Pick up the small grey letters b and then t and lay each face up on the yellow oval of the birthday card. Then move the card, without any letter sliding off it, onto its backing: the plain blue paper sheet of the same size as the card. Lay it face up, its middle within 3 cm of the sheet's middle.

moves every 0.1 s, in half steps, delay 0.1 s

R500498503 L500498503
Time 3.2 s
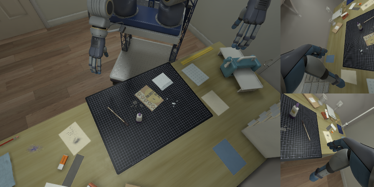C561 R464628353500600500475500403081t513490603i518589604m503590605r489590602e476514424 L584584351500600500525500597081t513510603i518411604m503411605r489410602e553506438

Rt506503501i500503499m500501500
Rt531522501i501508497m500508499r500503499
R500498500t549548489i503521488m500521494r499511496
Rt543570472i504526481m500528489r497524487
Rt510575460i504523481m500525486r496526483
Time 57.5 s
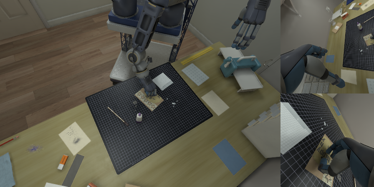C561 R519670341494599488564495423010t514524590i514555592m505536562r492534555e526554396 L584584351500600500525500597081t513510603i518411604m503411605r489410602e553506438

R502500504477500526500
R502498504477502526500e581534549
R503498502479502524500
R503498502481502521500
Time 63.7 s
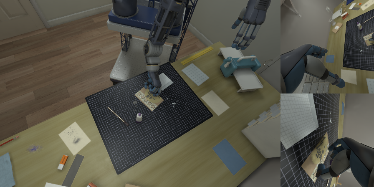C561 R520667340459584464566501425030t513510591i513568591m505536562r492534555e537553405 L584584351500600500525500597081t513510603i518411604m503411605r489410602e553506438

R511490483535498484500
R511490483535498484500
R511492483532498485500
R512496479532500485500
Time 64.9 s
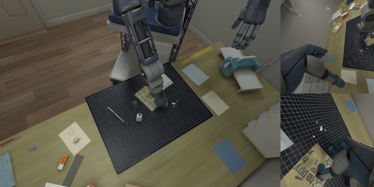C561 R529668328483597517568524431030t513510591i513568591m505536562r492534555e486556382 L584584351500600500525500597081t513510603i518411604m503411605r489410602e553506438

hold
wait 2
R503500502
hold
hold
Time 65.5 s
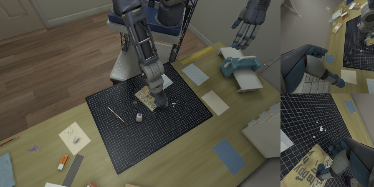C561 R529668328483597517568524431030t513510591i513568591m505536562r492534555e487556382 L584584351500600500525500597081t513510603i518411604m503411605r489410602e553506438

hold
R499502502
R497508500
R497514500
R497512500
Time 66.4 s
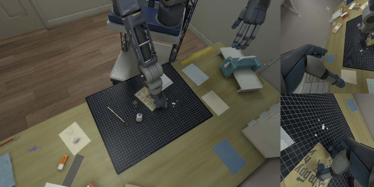C561 R528671329483597517568524431030t513510591i513568591m505536562r492534555e486558381 L584584351500600500525500597081t513510603i518411604m503411605r489410602e553506438

R476500524
R469500529
R466500537i499501501
R464498540
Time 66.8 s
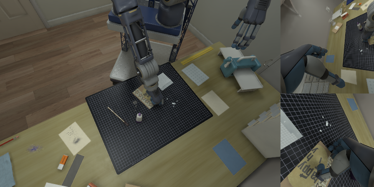C561 R524671333483597517568524431030t513510591i513568591m505536562r492534555e484555382 L584584351500600500525500597081t513510603i518411604m503411605r489410602e553506438

R462498539
R461500540
R461500540
R462500542
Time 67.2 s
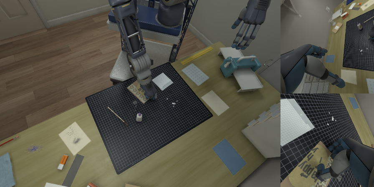C561 R516671341483597517568524431030t513510591i513569591m505536562r492534555e479550385 L584584351500600500525500597081t513510603i518411604m503411605r489410602e553506438

R463500537
R468500534
R473500527
R480500522
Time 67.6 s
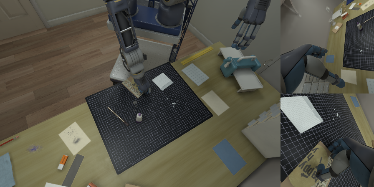C561 R509671348483597517568524431030t513510591i513569591m505536562r492534555e475547387 L584584351500600500525500597081t513510603i518411604m503411605r489410602e553506438

R486500515
R491500508
R498496503
R504488498i500499500
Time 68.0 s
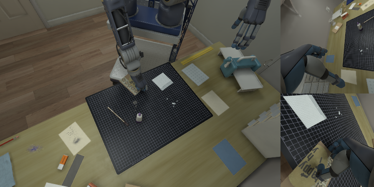C561 R505671352483597517568524431030t513510591i513569591m505536562r492534555e473546388 L584584351500600500525500597081t513510603i518411604m503411605r489410602e553506438

R507478495
R505468497
R504458498
R504454498
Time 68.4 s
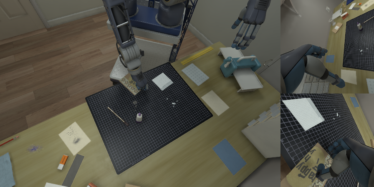C561 R506667351483597517568524431030t513510591i513568592m505536562r492534555e472543390 L584584351500600500525500597081t513510603i518411604m503411605r489410602e553506438

R501462498
R502476501
R502488501
hold
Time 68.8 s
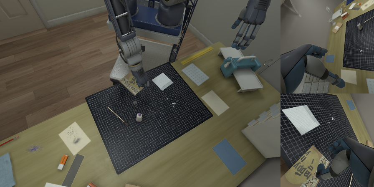C561 R507659350483597517568524431030t513510591i513568591m505536562r492534555e471539394 L584584351500600500525500597081t513510603i518411604m503411605r489410602e553506438

hold
R499498502
Lt500495501i500505501m500506500r500506500
R490494503 L493506502503504500500t500489501i500512501m500512500r500512500
R479488507 L485514503508508499500t500489501i500513501m500512500r500512500
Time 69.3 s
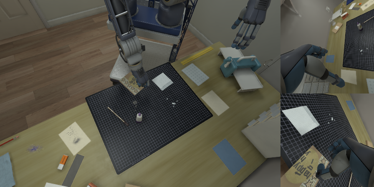C561 R506659350483597517568524431030t513510591i513568591m505536562r492534555e471538394 L584584351500600500525500597081t513508604i518414605m503414605r489413602e553506438

R460476512 L469528507514514498500t500488500i500511500m500512500r500512500
R441466517 L454542507522522497500t500489500i500510500m500512500r500512500
R423458521 L437558509531530496500t500497500i500501500m500501500r500506500
R412454525 L425568512537536496500t500486499i500507499m500504499r500505500
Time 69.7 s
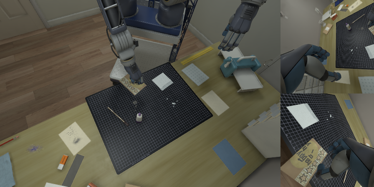C561 R496654353483597517568524431030t513510591i513568591m505536562r492534555e463535398 L577591352503599513537487592051t513493605i518429606m503429605r490429602e554506435

R405456524498504499500 L420572514539540492500t500497500i500501500m500501500r500502500
R402460525497508498500 L422572518540542491500t501486498i500508499m500506499
R399464522495514496500 L429566523538542487500t500502500i500501500m500502500
R397466521494520498500 L436562526536542483500
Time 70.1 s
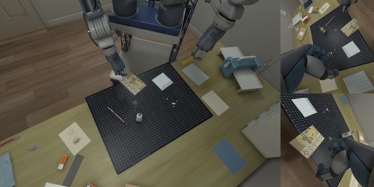C561 R476645358485598516566522428030t513510591i513568591m505536562r492534555e445531412 L561607356516591539560460569038t513484604i518434605m503432605r490432602e556509422

R398468519492522497500 L441558530533542480500
R398468519492522497500 L443558531533542480500i500499500
R397468521494522495500 L445554528530544478500i500499500
R397470521495522496500 L450550525524546476500
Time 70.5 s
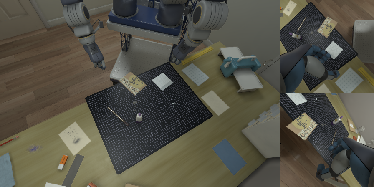C561 R452637362490599513552516416030t513510591i513568591m505536562r492534555e429529433 L548620363547573551569434531043t513488604i518433605m503432605r490432602e550515405

R397470521492522497500 L454546523520546475500
R398468519492522497500 L454546523518548474500
R397468518492522497500 L451544517514550473500
R397470521492522497500 L450544512511550473500
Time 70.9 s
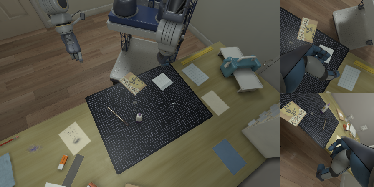C561 R433632366494599509540511409030t513510591i513568591m505536562r492534555e422530444 L540629367572557540561421501044t513488604i518433605m503432605r490432602e542520397

R399470522492522497500 L448542508505550474500
R398468519494522498500 L444542507501552476500
R398468519494522498500 L435544505496554479500
R400468521492522497500 L425546505492554484500
